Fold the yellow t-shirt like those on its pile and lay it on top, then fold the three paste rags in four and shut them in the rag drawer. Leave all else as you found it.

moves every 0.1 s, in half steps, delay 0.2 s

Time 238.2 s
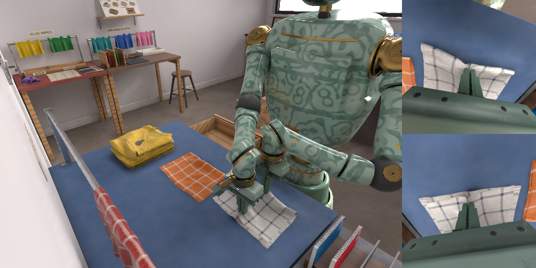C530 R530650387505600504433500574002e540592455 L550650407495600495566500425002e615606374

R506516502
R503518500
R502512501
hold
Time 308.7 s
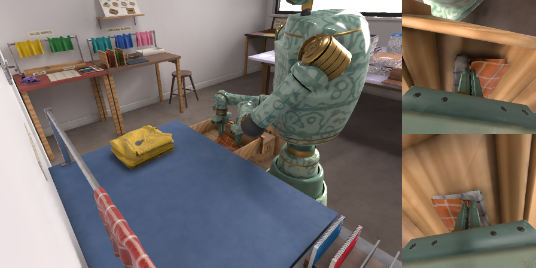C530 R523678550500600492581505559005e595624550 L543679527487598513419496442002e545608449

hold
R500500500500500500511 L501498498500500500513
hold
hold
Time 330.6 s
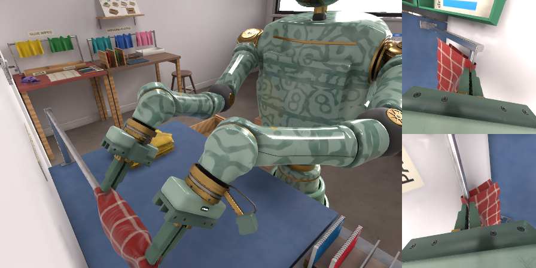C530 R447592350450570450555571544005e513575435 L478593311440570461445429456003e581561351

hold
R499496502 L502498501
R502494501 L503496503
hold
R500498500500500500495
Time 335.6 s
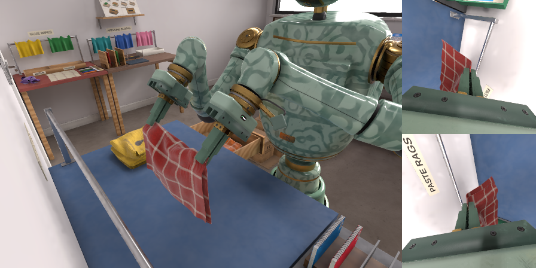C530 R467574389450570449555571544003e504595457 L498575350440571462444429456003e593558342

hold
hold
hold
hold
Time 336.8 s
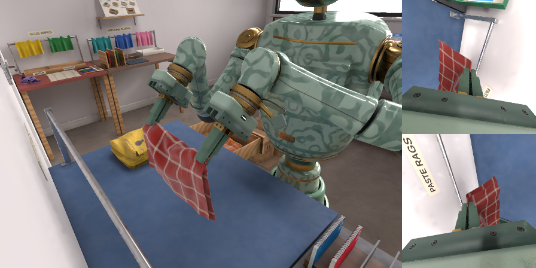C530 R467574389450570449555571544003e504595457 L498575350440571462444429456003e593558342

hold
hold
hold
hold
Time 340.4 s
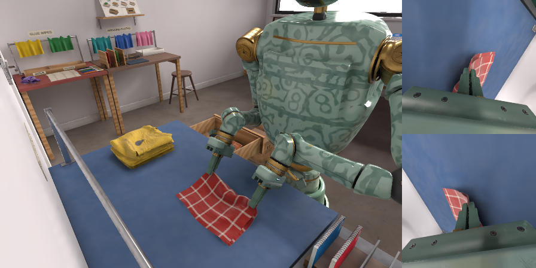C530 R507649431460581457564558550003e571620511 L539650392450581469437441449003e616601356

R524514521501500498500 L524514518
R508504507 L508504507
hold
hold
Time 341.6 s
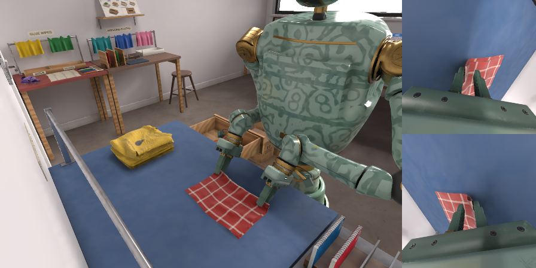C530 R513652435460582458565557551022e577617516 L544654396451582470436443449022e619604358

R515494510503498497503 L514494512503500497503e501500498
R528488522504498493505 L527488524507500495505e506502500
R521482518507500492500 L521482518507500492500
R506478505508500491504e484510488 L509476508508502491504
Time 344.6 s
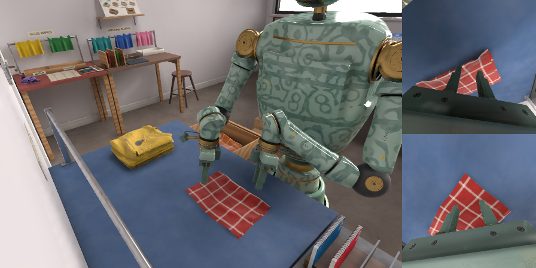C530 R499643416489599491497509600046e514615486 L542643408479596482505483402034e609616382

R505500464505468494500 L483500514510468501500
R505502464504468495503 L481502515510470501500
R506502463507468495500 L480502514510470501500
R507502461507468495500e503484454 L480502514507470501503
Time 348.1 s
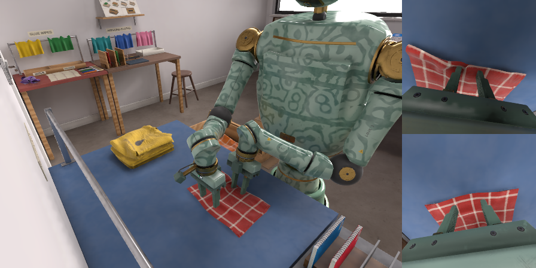C530 R503645393506600505435500576052e514605460 L528656416484598487565500424034e601617393

L500504500502500501494
hold
L500504500500500500500
hold
L500504500500500500490
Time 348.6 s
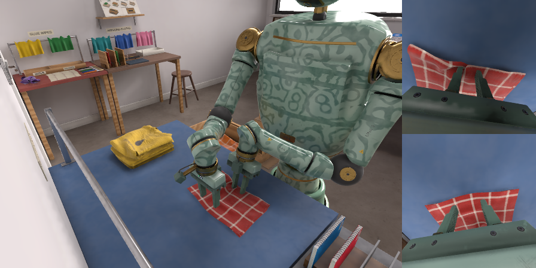C530 R503645393506600505435500576052e514605460 L528656416484598487565500424028e601617393

L500504500500500500490
hold
hold
L500502500502500501493
hold
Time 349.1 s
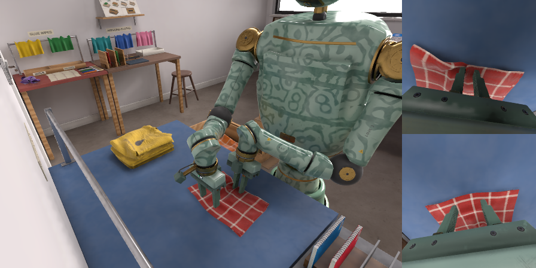C530 R503645393506600505435500576052e514605460 L528656416484598487565500424019e601617393

L502504501500500500500
hold
L502504501500500500493
L500504500500500500493
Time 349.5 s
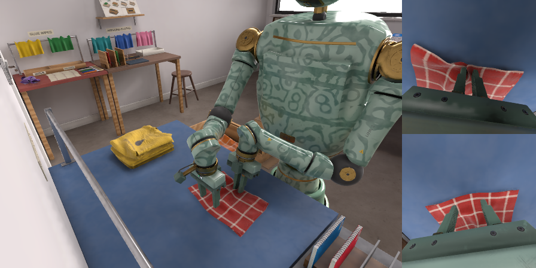C530 R503645393506600505435500576052e514605460 L528656416484598487565500424014e601617393

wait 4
L503504500
hold
hold
hold
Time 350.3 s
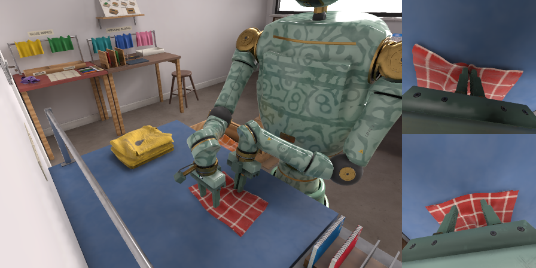C530 R503645393506600505435500576052e514605460 L528656416484598486565500424007e601617393

hold
hold
hold
L502506501
hold
hold
hold
L502504501
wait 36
L501490498499500502500
L501480498498500506500
L501476498498500506495
L500472500496500505500
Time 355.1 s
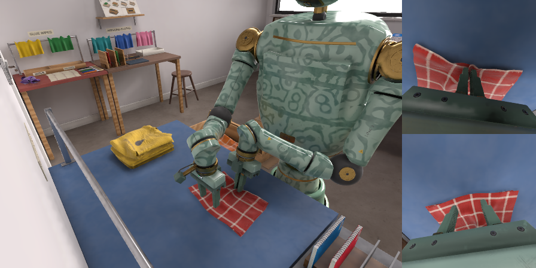C530 R503645393506600505435500576052e514605460 L528654416483597486565500424004e601617393

L500472500495500506500
L500474500495498506500
L502484501
L502494501499500502500
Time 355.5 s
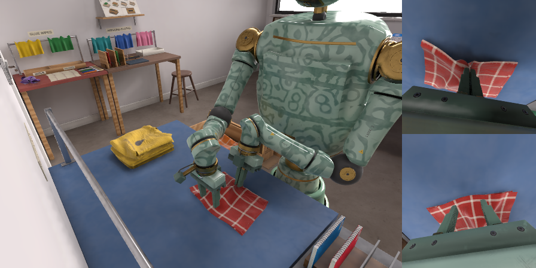C530 R503645393506600505435500576052e514605460 L528649416478596483565501424002e602618394

L500498500
hold
hold
hold
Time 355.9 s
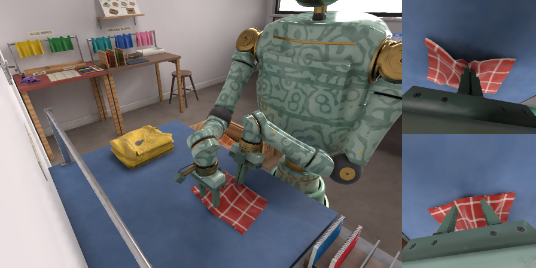C530 R503645393506600505435500576052e514605460 L528647416477596482565501424002e602618395

hold
R506514502
R510526504501502498500 L502500501499500502500
R509530505 L502500501497500503500
R509530505501500498500e531514498 L502498501
R510532504 L502498501499500502500
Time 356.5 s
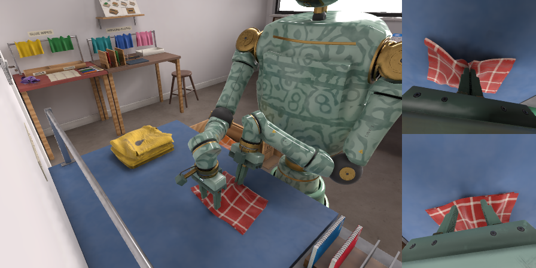C530 R505650394507600506436500577052e517607460 L528647416476595481565501424002e602618394

R510530504501500498500 L502500501499500504500
R505516504
R503504503
R502500501500500500497
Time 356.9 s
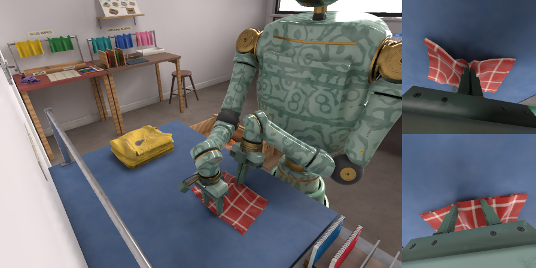C530 R506655395508599507436500577052e522609460 L529647416474595480565502424002e603618394

hold
hold
hold
hold
R500498500
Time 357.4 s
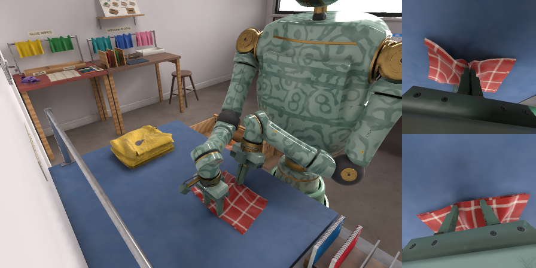C530 R506656395508599507436500577049e522609460 L528647416474595480565502424002e603618394

R500498500500500500503
hold
hold
R499498502500500500497
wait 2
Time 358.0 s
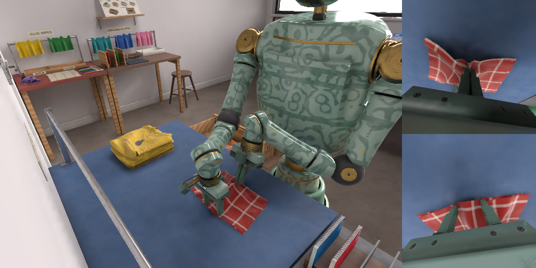C530 R506655395509599507436500577052e522609460 L528647416474595480565502424002e603618394

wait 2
R503502500
R503504500
R502506501500500500503
R502506501
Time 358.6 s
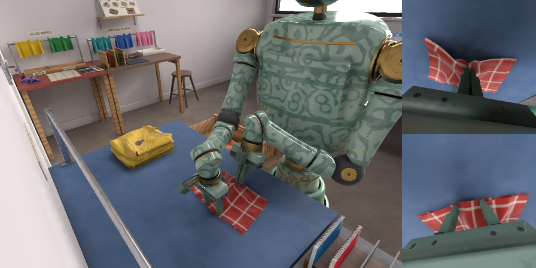C530 R506656395509599507436500577049e523609460 L528647416474595480565502424002e603618394

R502508501
R502508501500500500497
R500508503500500500490
hold
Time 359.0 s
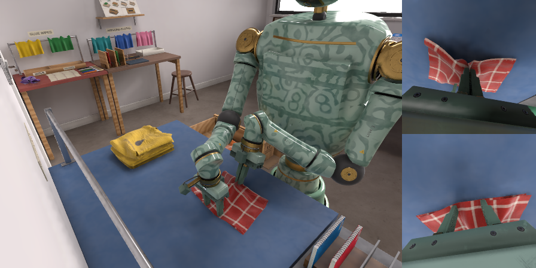C530 R506656395509599506436501577051e523609460 L529647416474595480565502424002e603618394

R500508503502500501509
hold
hold
hold
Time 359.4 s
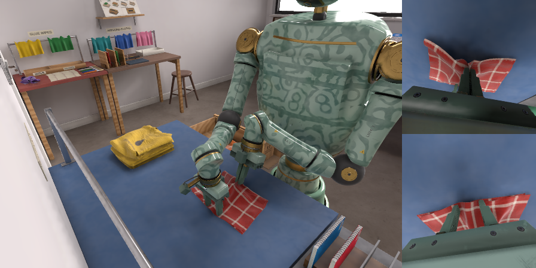C530 R506656395508599506436500577050e523609460 L529647416474595480565502424002e603618394

hold
R500508503501500498494
R500506503
hold
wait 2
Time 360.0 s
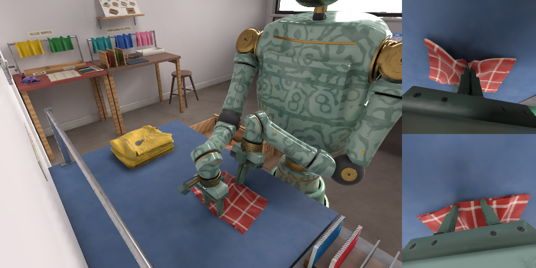C530 R506656395509599506436501577050e523609460 L529647416474595480565502424002e603618394

hold
hold
hold
R502508501500500500495
hold
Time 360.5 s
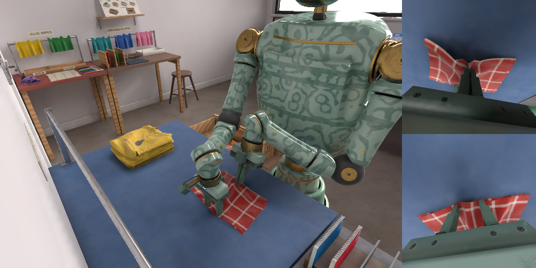C530 R506656395509599506436501577045e523609460 L529647416474595480565502424002e603618394

R500506503
hold
R500506503502500501494
hold
hold
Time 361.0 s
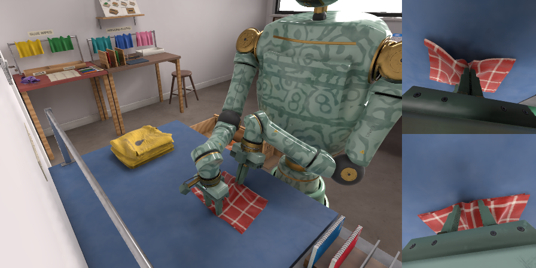C530 R507656395508599506436501577035e523609460 L529647416474595480565502424002e603618394

hold
R500508503501500498494
hold
R499506502
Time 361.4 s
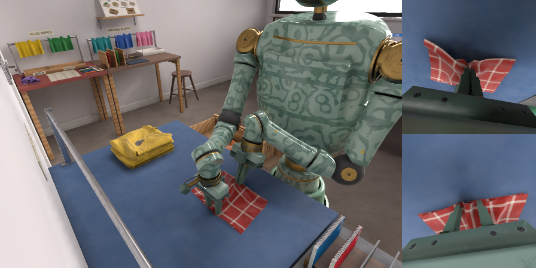C530 R507656395508599506436501577029e523609460 L529647416474595480565502424002e603618394

hold
R500506503500500500494
hold
hold
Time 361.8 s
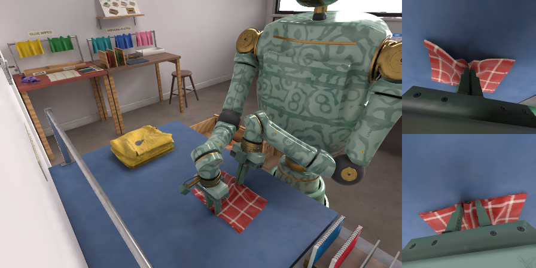C530 R507656395509599506436501577024e523609460 L529647416474595480565502424002e603618394

R500508503
R500508503502500501494
hold
R500506503
hold
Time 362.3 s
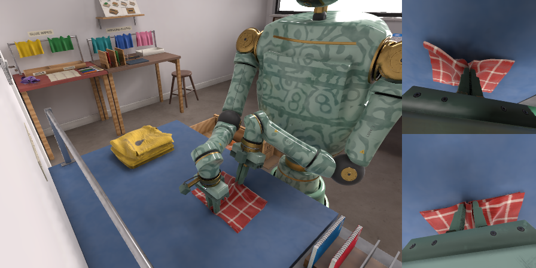C530 R507656395508599506436501576018e523609460 L529647416474595480565502424002e603618394

R500508503501500498494
hold
hold
R500506503
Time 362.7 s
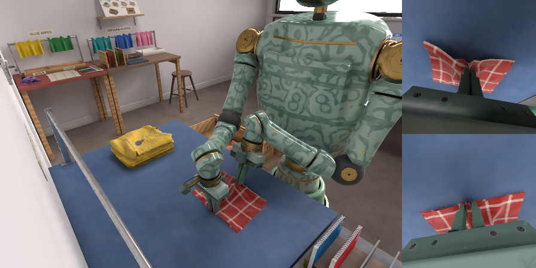C530 R507656395509599506436501576013e523609460 L529647416474595480565502424002e603618394

R500506503502500501493
R500506503502500501493
R499506504500500500495
R499508504500500500495
R499508504503500500495
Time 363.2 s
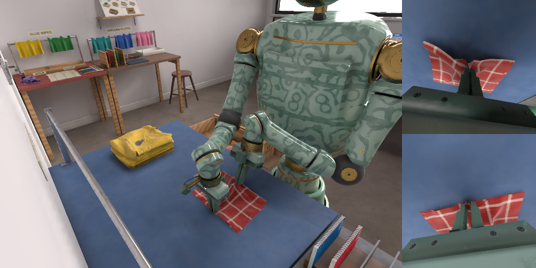C530 R507656395508599506436500576010e523609460 L529647416474595480565502424002e603618394

R499508504503500500500
hold
hold
R499494502
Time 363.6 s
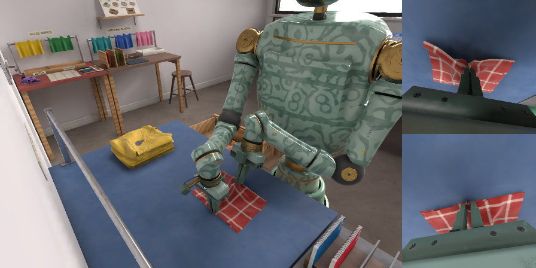C530 R507656395508599506435501576010e523609460 L529647416474595480565502424002e603618394

R497486503
R497482503
R499478502
R497476500
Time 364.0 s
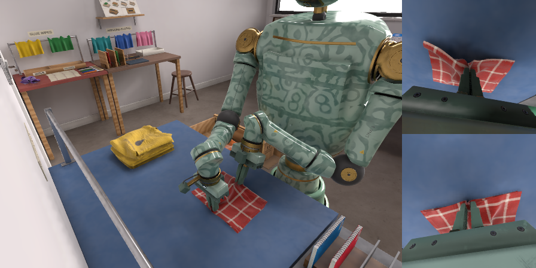C530 R506654395508599507436500576010e522609460 L528647416474595480565502424002e603618394

R497478500
R497478500
R500478500
R500486500
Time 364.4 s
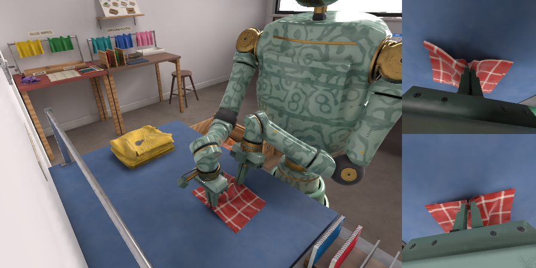C530 R505649395508599507436500576010e519607460 L528647416474595480565502424002e603618394

hold
hold
hold
hold
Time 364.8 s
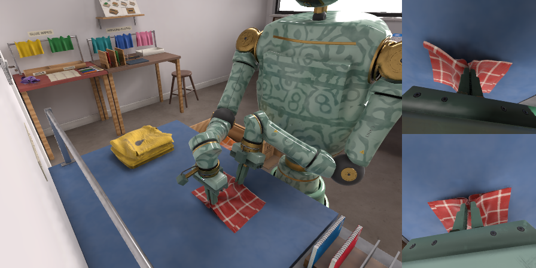C530 R505647395508599507435500576010e518607460 L528647416474595480565502424002e603618394

L499498502e484486470
Le469468438
Le462458427
Le458450429
Le456444435
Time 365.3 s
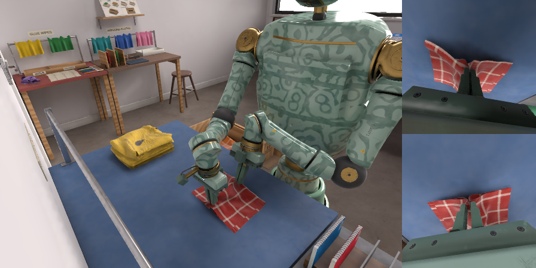C530 R505647395508599507435500576010e518607460 L528647416474594480565502424002e597612383

Le453436441
Le452430448
Le450424457
Le451420465
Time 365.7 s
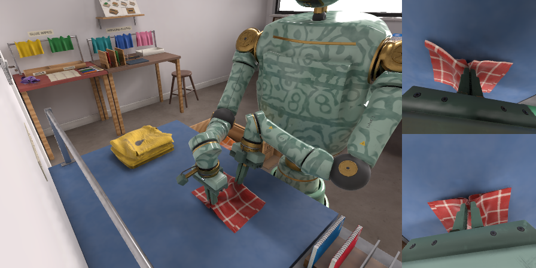C530 R505647395508599507435500576010e517607460 L528647416474594480565502424002e587599370

Le450418475
R502498501 L502496501e452418485
R502486501 L502486501503500497500e464432490
R500472500499500502500 L501472498502500494500
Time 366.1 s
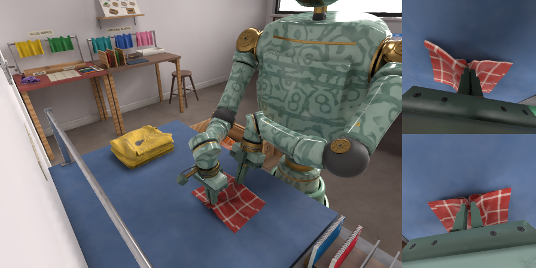C530 R506647395508599507435500576010e518607460 L528647416474594480565502424002e576581365

R500462500 L502462501502502494500
R500460500 L502460501504500495500
R500462500500500500500 L500464500504500495500
R501462498499500502500 L500462500504500495500
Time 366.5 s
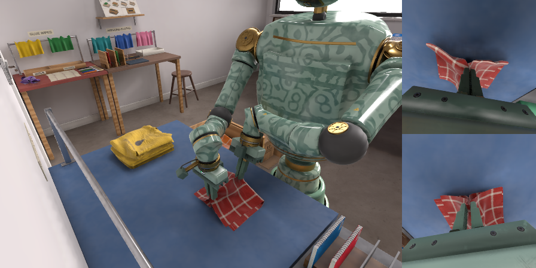C530 R505640395507600506435500576010e513604460 L529640416477596482565501424002e574573363

R500460500 L502462501502500494500
R500460500 L502462501502500494500e490462496
R500460500 L500464503504500495500e491460495
R500460500499500502500 L502462501504500495500
